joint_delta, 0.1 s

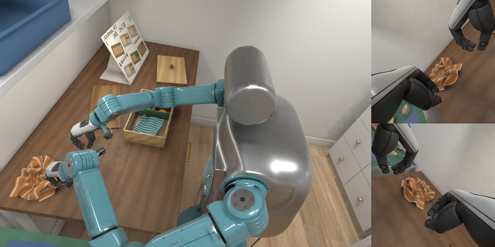R joints 76 10 -58 82 32 -84 44, 628 -19 112, 2 0 -100, 98 20 2, 9, tips 15 35 124, 21 59 125, 4 59 125. L joints 74 31 -56 94 41 -80 42, 625 147 113, 2 -1 -100, -99 15 -2, 9, tips 15 -35 124, 21 -58 125, 4 -59 125. Torso joints 237. Base. Camera 275 517 853, -1 -72 -70, -98 -12 14

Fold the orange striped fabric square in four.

R490500495493470548503529t500483500i500517500m500516500 L490500499490471544495530t500517500i500483500m500483500 B500500500
